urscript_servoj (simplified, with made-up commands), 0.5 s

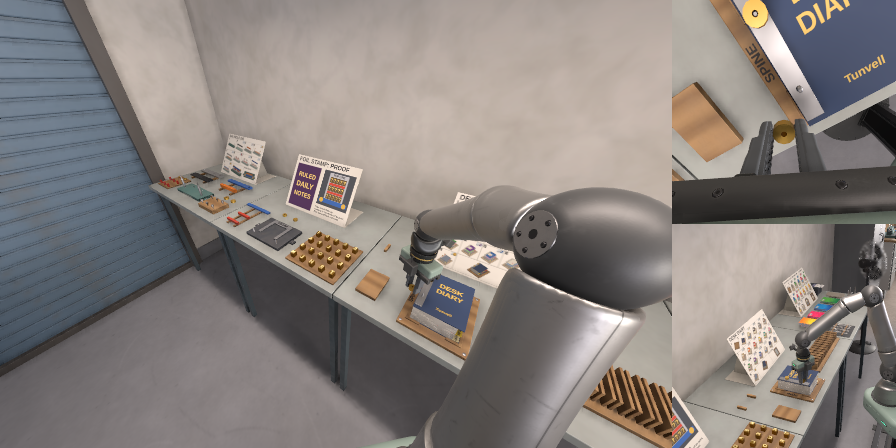R joints 56 16 39 115 -12 53 -120, 435 -162 119, 0 0 -100, -94 -33 0, 21. Torso joints 473. Base. Head -9 34. Camera 20 137 654, 82 -12 -56, -15 -99 0
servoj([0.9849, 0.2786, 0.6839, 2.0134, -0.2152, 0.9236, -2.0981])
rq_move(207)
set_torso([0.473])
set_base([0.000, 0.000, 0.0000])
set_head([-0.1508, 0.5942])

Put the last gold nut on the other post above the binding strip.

servoj([1.0703, 0.2785, 0.7061, 2.0191, -0.2288, 0.9237, -2.3886])
rq_move(234)
